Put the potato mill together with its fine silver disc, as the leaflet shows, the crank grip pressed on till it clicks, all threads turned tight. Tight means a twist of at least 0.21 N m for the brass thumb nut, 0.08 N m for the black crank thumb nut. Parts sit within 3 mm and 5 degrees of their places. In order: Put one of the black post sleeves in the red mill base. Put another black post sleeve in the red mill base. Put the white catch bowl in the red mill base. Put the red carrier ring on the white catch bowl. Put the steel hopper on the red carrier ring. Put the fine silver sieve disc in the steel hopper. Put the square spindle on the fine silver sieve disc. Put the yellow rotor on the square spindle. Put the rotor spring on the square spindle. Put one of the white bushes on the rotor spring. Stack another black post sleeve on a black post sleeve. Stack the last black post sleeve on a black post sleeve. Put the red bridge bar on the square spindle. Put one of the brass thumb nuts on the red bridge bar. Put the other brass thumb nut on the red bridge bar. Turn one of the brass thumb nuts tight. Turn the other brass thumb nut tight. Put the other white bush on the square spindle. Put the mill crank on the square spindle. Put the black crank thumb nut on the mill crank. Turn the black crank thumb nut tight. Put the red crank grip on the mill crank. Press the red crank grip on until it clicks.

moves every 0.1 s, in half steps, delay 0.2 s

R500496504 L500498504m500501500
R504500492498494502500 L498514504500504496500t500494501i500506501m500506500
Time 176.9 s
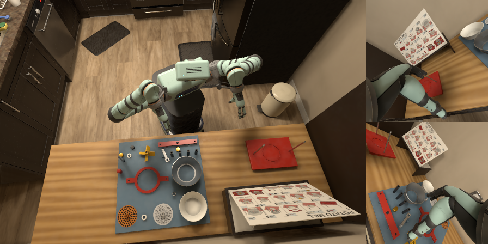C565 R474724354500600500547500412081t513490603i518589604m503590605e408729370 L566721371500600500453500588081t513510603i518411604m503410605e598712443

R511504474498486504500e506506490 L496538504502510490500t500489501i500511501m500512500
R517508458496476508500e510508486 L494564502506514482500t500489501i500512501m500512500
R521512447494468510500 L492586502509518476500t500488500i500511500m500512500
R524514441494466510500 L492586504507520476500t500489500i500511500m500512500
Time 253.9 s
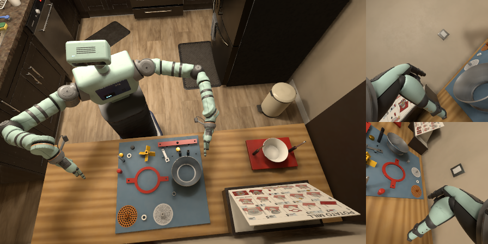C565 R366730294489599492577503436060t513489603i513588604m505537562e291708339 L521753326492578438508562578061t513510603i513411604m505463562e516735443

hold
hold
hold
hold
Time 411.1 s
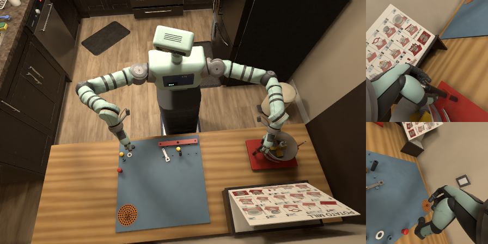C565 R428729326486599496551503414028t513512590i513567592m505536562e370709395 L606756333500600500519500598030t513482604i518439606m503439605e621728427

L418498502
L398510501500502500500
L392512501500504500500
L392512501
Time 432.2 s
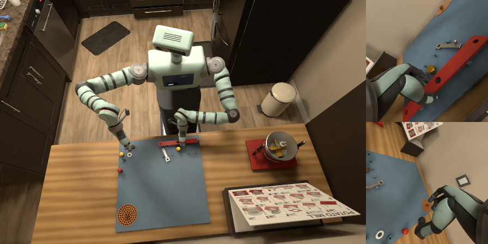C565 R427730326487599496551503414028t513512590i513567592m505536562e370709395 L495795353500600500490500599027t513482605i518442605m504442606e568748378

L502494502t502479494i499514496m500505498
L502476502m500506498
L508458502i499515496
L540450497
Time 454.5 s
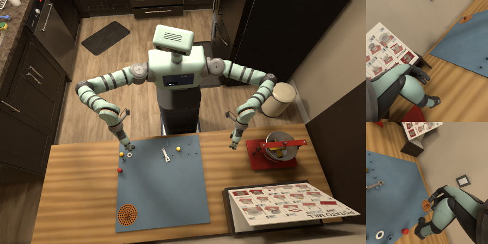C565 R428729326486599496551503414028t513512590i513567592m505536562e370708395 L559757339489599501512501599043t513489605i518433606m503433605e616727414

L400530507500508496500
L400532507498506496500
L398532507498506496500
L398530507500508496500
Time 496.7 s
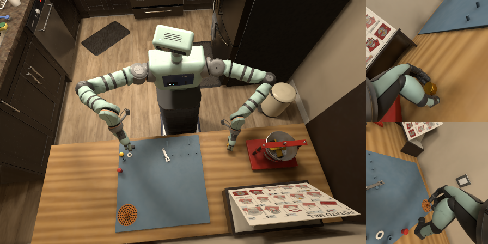C565 R428729326486599496551503414028t513512590i513567592m505536562e370709395 L571798349500600500509500600040t512487605i518434605m503434605e620729425

Lt500495500i500505500m500505500
hold
Lt500495500i500505500m500505500
Lt500495500i500505500m500505500
Lt500496500i500505500m500505500
Lt500495500i500505500m500505500
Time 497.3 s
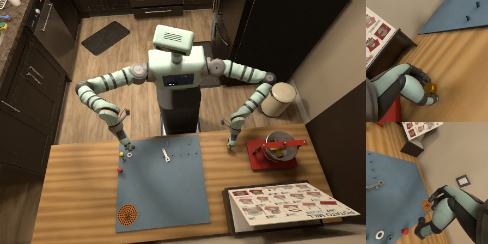C565 R428729326486599496551503414028t513512590i513567592m505536562e370709395 L571798349500600500509500600029t513482605i518440605m503440605e620729425

Lt500495500i500506500m500505500
Lt500500499i500501500m500505500
Lt500497499i500502499m500501499
Lt501492498i500504498m500501499
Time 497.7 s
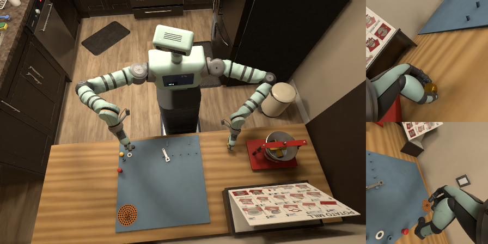C565 R428729326486599496551503414028t513512590i513567592m505536562e370709395 L571798349500600500509500600022t513479605i518444606m503444606e620729425

Lt501489498i500505499
Lt501491498
L498486502i499506499m500502499
L498466502
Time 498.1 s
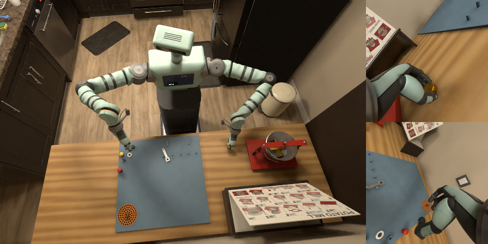C565 R428729326486599496551503414028t513512590i513567592m505536562e370709395 L571798349500600500509500600021t513478604i518444605m503445605e620729425

L500440500
L502414500500498500500
L510400498500494500500
L524400491500486500500t501491498i500507498
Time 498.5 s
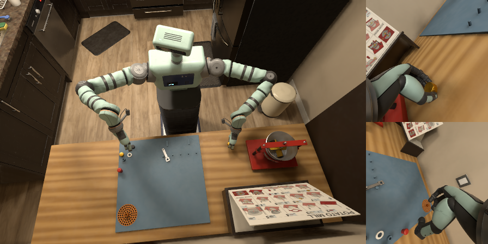C565 R428729326486599496551503414028t513512590i513567592m505536562e370709395 L571788349500600500508500600021t513478604i518444606m503445605e621723427

L540404483500478500500t501490498i500508498m500503499
L555412477500470500500t501489497
L561414476500466500500
L563416476500466498500
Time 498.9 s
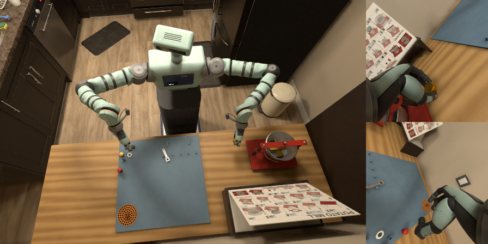C565 R428729326486599496551503414028t513512590i513567592m505536562e370709395 L578767346500600500495500600021t513478604i518444606m503445605e620714430

L563416474500466498500
L561416474500466500500
L561416476500466500500
L561416476498464498500
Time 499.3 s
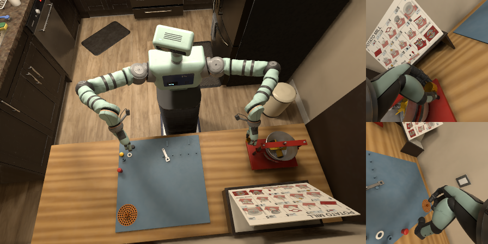C565 R428729326486599496551503414028t513512590i513567592m505536562e370709395 L594747339499600501466499594020t513478604i518444606m503445605e619710428

L555442477498468498500
L542488483500476498500
L526522489500486498500
L510538496
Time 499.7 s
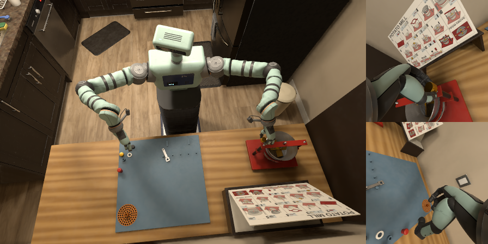C565 R428729326486599496551503414028t513512590i513567592m505536562e370709395 L605736334499600500447499585020t513478604i518444606m503445605e617709423

L502532502498498498500
L500514504
hold
hold
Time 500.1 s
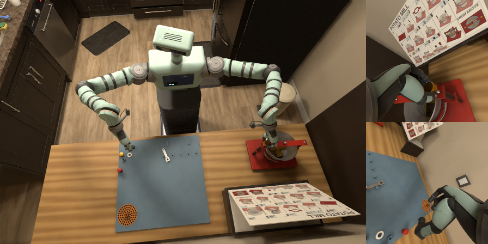C565 R428729326486599496551503414028t513512590i513567592m505536562e370708395 L607743333500600500443500582020t513478604i518444606m503445605e618711423

hold
Lt501490498i499509497
L500498502
L500504502
L500508502
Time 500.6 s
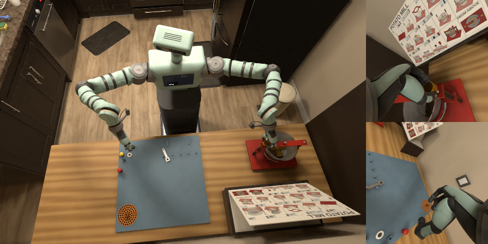C565 R428729326486599496551503414028t513512590i513567592m505536562e370709395 L607743333500600500443500582020t512478604i518445605m503445605e618711423

L500506502
hold
hold
hold
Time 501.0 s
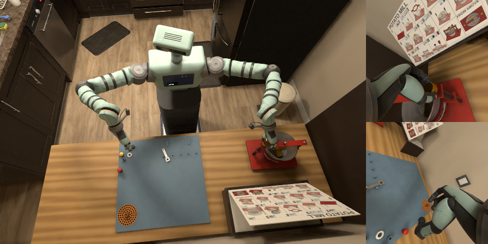C565 R428729326486599496551503414028t513512590i513567592m505536562e370709395 L607745333500600500443500582020t512478604i518445605m503445605e618711423

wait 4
L498498504
L498502504
L500502502
L500502502
hold
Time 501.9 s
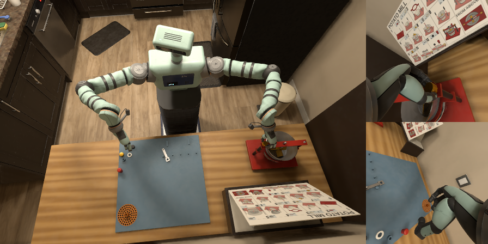C565 R428729326486599496551503414028t513512590i513567592m505536562e370709395 L607746333500600500443500582020t512478604i518445605m503445605e618711423

hold
L500502502
L500504502
L500504502
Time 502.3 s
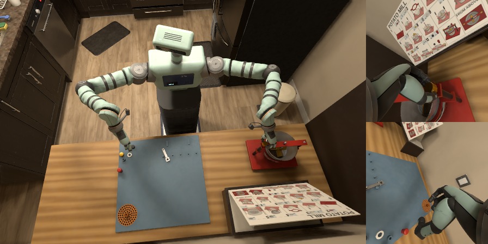C565 R428729326486599496551503414028t513512590i513567592m505536562e370709395 L607746333500600499443501582020t512478604i518445605m503446605e618711424

hold
hold
L500500502
L500496502
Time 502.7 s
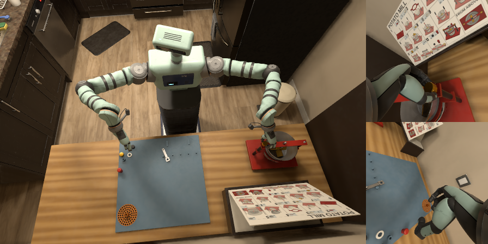C565 R428729326486599496551503414028t513512590i513567592m505536562e370709395 L607746333500600499443501582020t512478604i518445605m503446604e618712423

L502496500
hold
L500496500
hold
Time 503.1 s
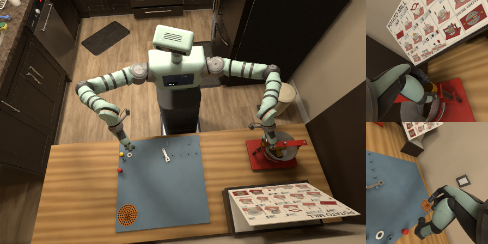C565 R428729326486599496551503414028t513512590i513567592m505536562e370709395 L607746333500600500443500582020t512478604i518445605m503446605e618712423

L498498504
L500500504
L500500502
hold
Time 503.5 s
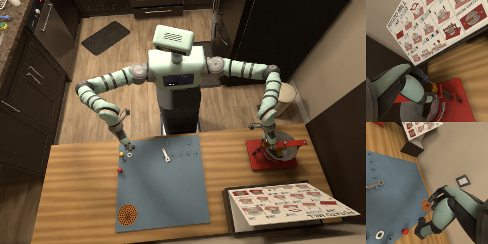C565 R428729326486599496551503414028t513512590i513567592m505536562e370708395 L607746333500600500443500582020t512479604i518445605m503446605e618712423

hold
hold
L500500504
L500504504500508500500
L498504502502546500500e506498518
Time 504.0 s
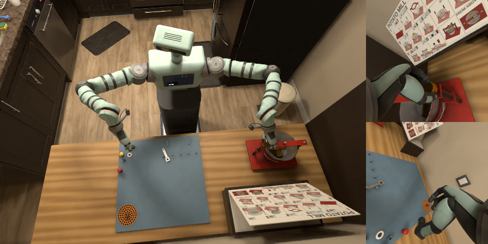C565 R428729326486599496551503414028t513512590i513567592m505536562e370708395 L607747333500600500443500582020t512479604i518445605m503446605e618712423

L498500502502586502500
L498498504500604502500
L498498504498608500500
L498498504498608500500
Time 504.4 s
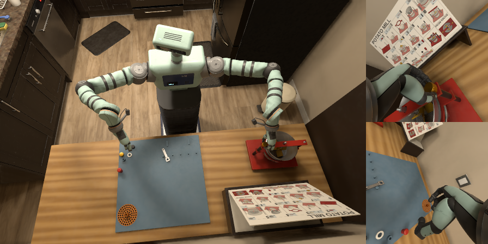C565 R428729326486599496551503414028t513512590i513567592m505536562e370708395 L607748333500600501494499600020t512478604i517445605m503445605e620712428

L498498502498602500500
L498496502498564500500
L496496502500524500500
L496498504500504500500
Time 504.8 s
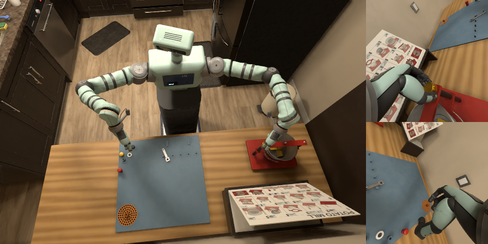C565 R428729326486599496551503414028t513512590i513567592m505536562e370708395 L607748333500600500558500581020t513478605i517445605m503446605e619718422

L498498504t500489497m501501500
hold
Lt501492498i500506499
Lt500497500i500502500m500501500
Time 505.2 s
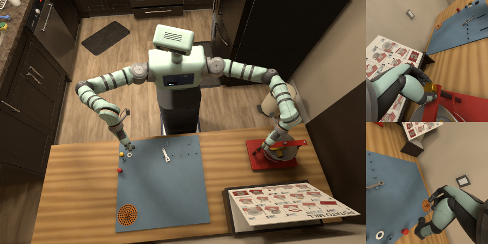C565 R428729326486599496551503414028t513512590i513567592m505536562e370708395 L607748333500600500560500580020t512478604i517445605m503445605e618718422

Lt500501500i500499500m499500500
Lt500501500i500499500m499499500
Lt500502500i500498500m500498500
Lt501502500i500497500m500497500
Lt501505500i500494500m500494500
Lt501507500i500493500m500492500
Lt500505500i500494500m500493500
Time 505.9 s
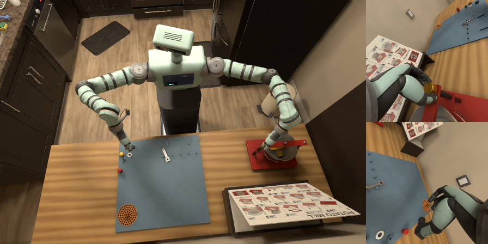C565 R428729326486599496551503414028t513512590i513567592m505536562e370708395 L607748333500600500560500580028t512482605i518441605m503442605e618718422

hold
hold
Lm501499500
L498494502
L498480502
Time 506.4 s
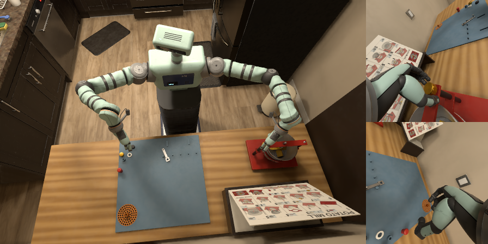C565 R428729326486599496551503414028t513512590i513567592m505536562e370708395 L607748333500600500559500580040t512487605i518435605m503435605e618718422

L500464502
L500456502
L498458502
L498474504
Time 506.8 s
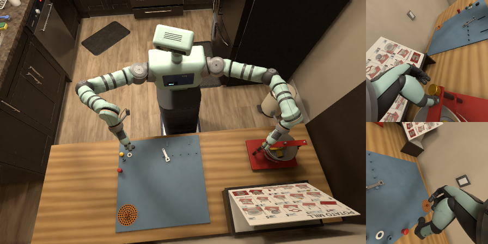C565 R428729326486599496551503414028t513512590i513567592m505536562e370708395 L607742333500600500560500580040t512487605i518435605m504434605e618716421

hold
L500496502
hold
hold
B500500495
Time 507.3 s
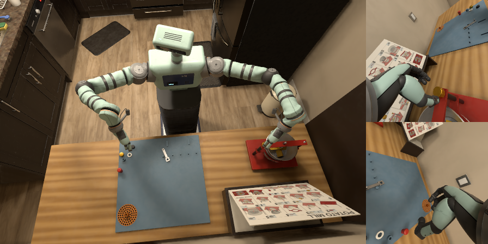C565 R428729326486599496551503414028t513512590i513567592m505536562e370708395 L607739333500600500559500580040t512487605i518435605m504434605e617715420

B500500487
B500500478
B500500469
B500500461
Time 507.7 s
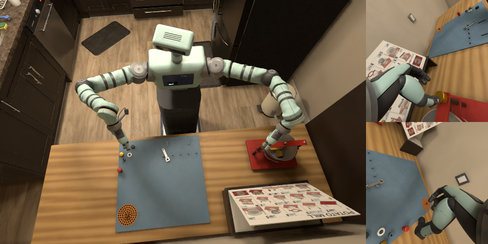C565 R423729329486599496548503412028t513512590i513567592m505536562e368708400 L602739329500600500562500578040t512487605i518435605m504434605e616715415

B500500453
B500500446
B499500440
B499500434
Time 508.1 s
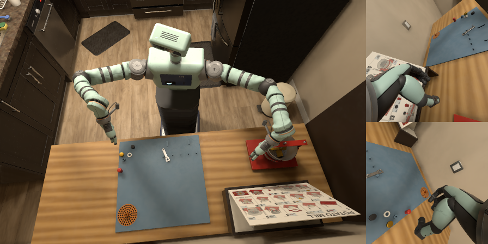C565 R405729339486599498535503406028t513512590i513567592m505536562e360708417 L583739314500600500573500568040t512487605i518435605m504434605e608715398

B500500428
B500500425
B500500422
B500500421
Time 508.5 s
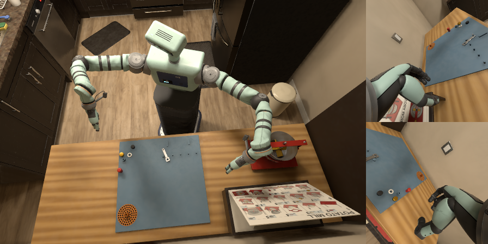C565 R381729360486599501514503401028t513512590i513567592m505536562e354708446 L549739297500600500586500551040t512487605i518435605m504434605e592715373

B500500420
B499500420
B499500422
B500500425
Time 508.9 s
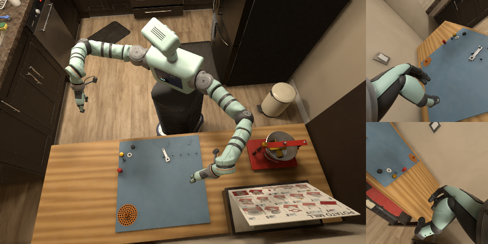C565 R359729389487599505489503401028t513512590i513567592m505536562e355708480 L507739287500600500596500529040t512487605i518435605m504434605e567715351

B500500428
B500500432
B500500437
B500500444
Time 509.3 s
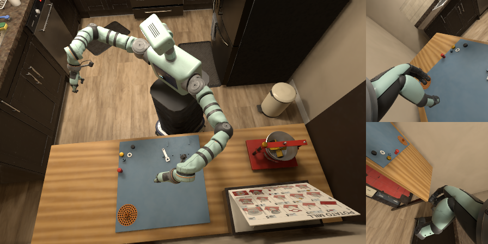C565 R346729423488599508465503406028t513512590i513567592m505536562e362708509 L463739288500600500600500504040t512487605i518435605m504434605e541715336

B499500451
B499500459
B500500467
B500500475
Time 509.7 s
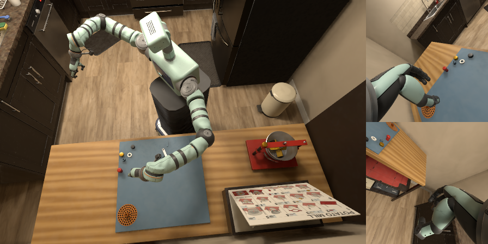C565 R342729442489599509453503412028t513512590i513567592m505536562e371708528 L441739293500600500600500491040t512487605i518435605m504434605e521715329

B500500484
hold
hold
hold
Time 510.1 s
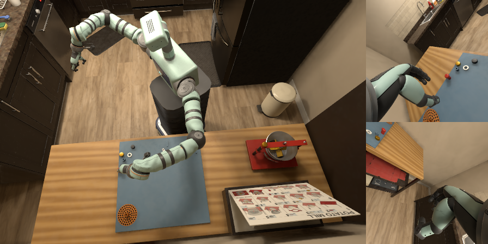C565 R341730450490599510449503414028t513512590i513567592m505536562e375708534 L432739295500600500599500486040t512487605i518435605m504434605e514715328

hold
hold
hold
L490514518500494500500
L475534533500486500500
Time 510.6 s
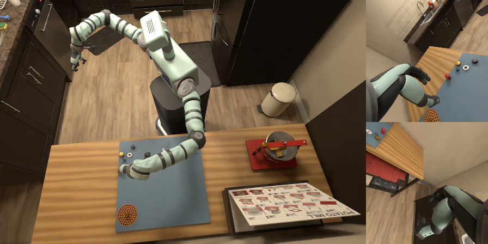C565 R342729450490599510449503414028t513512590i513567592m505536562e375708533 L433739295500600500599500486040t512487605i518435605m504434605e514715328

L465552545500478500500
L457562555500474500500
L452568561500472500500
L450568563500472502500
